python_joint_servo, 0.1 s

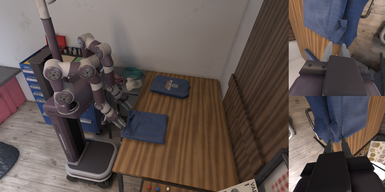R joints -29 -5 88 94 -150 36 88, 366 -98 884, 61 0 -79, 79 0 61, 30. L joints -27 -4 90 93 -153 36 89, 367 103 879, 61 0 -79, -79 1 -61, 30. Torso joints 765. Base. Camera 649 -920 1865, -12 76 -64, 98 19 3
right.servo_j([-0.498, -0.087, 1.543, 1.649, -2.615, 0.628, 1.538])
right.gripper.move(0.030)
left.servo_j([-0.465, -0.077, 1.562, 1.631, -2.667, 0.633, 1.548])
left.gripper.move(0.030)
torso.move(0.765)
base.move(0.000, 0.000, 0.000)

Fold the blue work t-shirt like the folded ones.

right.servo_j([-0.495, -0.077, 1.523, 1.649, -2.596, 0.609, 1.512])
left.servo_j([-0.468, -0.070, 1.540, 1.634, -2.639, 0.610, 1.528])
